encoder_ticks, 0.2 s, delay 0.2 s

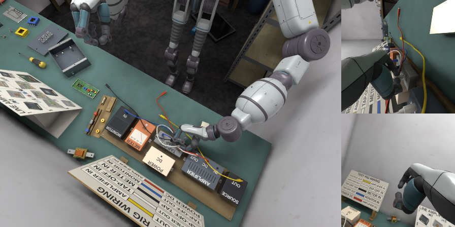R joints 44 20 -16 134 11 -77 37, 682 -99 1234, 61 30 -73, 78 -5 63, 5, tips 24 40 133, 26 77 135, 9 54 93. L joints 63 50 -63 79 124 -37 -138, 816 246 870, 77 -24 -59, 31 95 1, 0, tips 24 -44 133, 27 -69 135, 9 -56 79. Torso joints 529. Base. Camera 932 238 1650, -31 -11 -94, -40 92 3
2547,2275,1864,3572,2178,1175,2466,5,24,40,133,26,77,135,9,54,93,2764,2616,1327,2944,3461,1631,473,0,24,-44,133,27,-69,135,9,-56,79,529,0,0,2048

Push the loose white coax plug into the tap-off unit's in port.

2548,2275,1864,3571,2177,1176,2466,5,25,40,133,26,77,135,9,54,92,2610,2575,1521,2921,3575,1607,252,0,26,-56,127,29,-58,129,9,-56,79,529,0,0,2048
